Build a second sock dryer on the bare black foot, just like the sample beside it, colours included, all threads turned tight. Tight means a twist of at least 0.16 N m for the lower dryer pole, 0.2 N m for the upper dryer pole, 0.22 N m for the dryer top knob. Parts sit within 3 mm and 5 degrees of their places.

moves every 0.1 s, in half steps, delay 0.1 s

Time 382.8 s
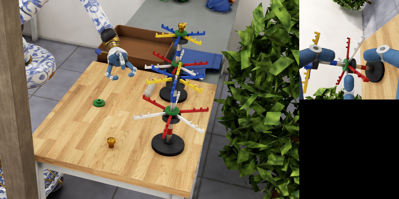C533 R488716627533525409506596529050t500467634i529516633m471516634e416641707

R448568574515516508500
R450572575515516508500
R450574573514516509500
R451576571512516511500
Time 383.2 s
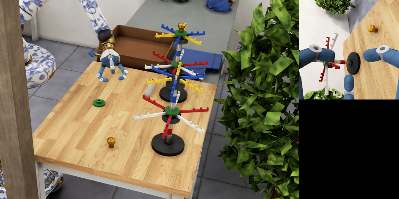C533 R476732644522536410505592538050t500467634i529516633m471516634e415643712

R453578569509516512500
R454582567509516514500
R459582562507514514500
R469574546506510510500
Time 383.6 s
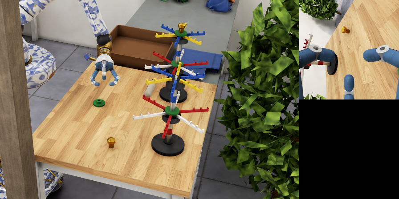C533 R465749659509544411502590544050t500467634i529516633m471516634e419651718

R479558530504506507500
R489532514
R497512503
R500502500
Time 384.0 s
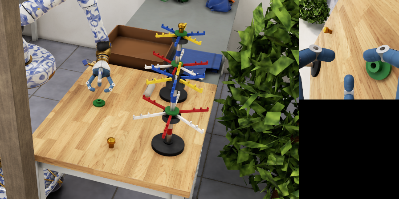C533 R460762666502547411499589547050t500467634i529516633m471516634e423659722

hold
Rt500509501i495497503m505497503
Rt500508505
Rt500509503i495497502m505497502
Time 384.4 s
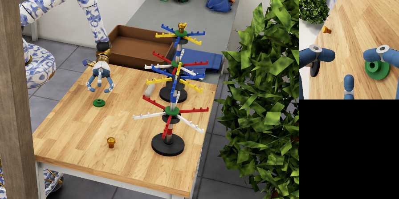C533 R460762666502547412499588547048t500469634i528516634m472516634e423659722

Rt500516495i495497502m505497502
Rt500517494i494497502m505497502
Rt500517493m506497502
Rt500516492i494497502m505497502
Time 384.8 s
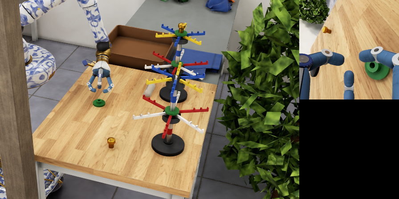C533 R460762666502547412499588547027t500486633i522512637m478512638e423659722

Rt500515490i497499502m502499502
Rt500514490i499500503m500500503
Rt500513489i502501503m498501503
Rt500512488i503501503m498502503
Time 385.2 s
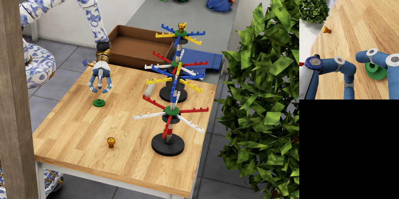C533 R460762666502547412499588547015t500505622i518510640m482510640e423659722

Rt500511488i503501503m497502503
Rt500510489i503502503m497502503
Rt500510490i503502503m497502503
R500504500t500509491i503502503m497501503
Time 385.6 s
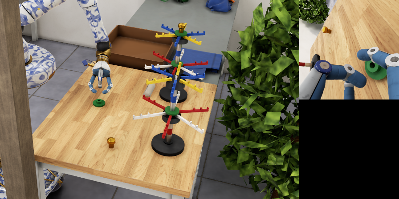C533 R460762666502547412499588547029t500519609i521512644m478513644e423659722

R500510500
R500514502t500503498m499500501
R500514502t500501501
R500516502t500501502
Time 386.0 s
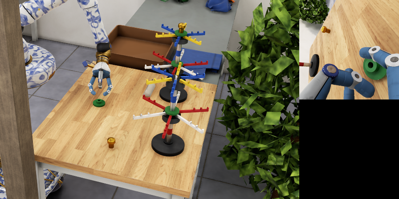C533 R460764667502547412499588547040t500528600i524514647m475514647e424661722

R501516502500502500500
R501516502
R500518502
R500524502
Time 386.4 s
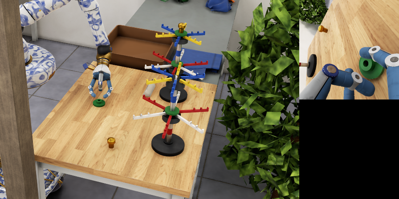C533 R460768667501547412500588547041t500529602i524514647m475514647e426664723

R500528500
R500526498
R500518500
R500508500
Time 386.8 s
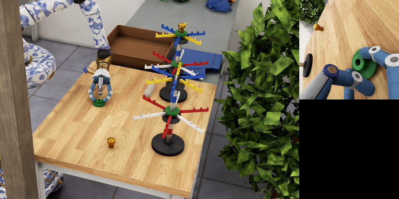C533 R460773667501547412499588547041t500529602i524514647m475514647e427669723

hold
Rm500501499
hold
Ri493496500m508496499
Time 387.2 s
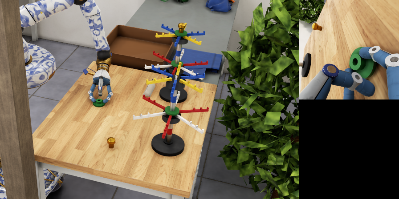C533 R460774667501547412500588547040t500529602i524514647m475514647e428670724

Rm507497500
Ri493496500m506496501
Rm504497500
Ri493497499m507496500
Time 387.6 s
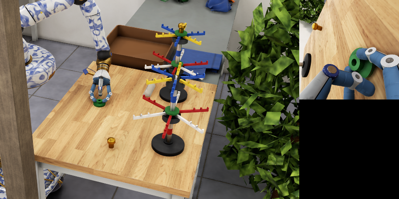C533 R460774667501547412500588547033t500529602i520511647m480511647e428670724

Ri491496498m509497499
Ri489496497m510497498
Ri488496495m513498495
Ri487498494m513500495
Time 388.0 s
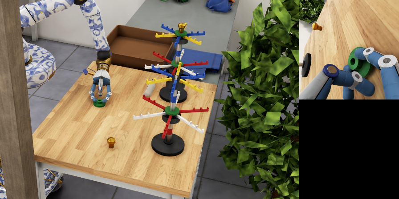C533 R460774667501547412500588547030t500529602i518509648m481509649e428670724

Ri487500495m512502495
hold
hold
R500492500
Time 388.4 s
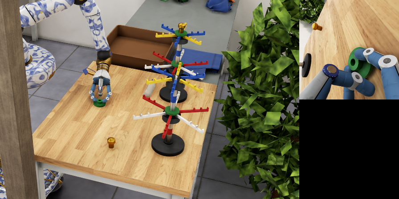C533 R460774667501547412500588547031t500529602i517509647m480510648e428670724

R500482500500498502500
R502468500501492515500
R504458501503482533500
R506458499505470559500
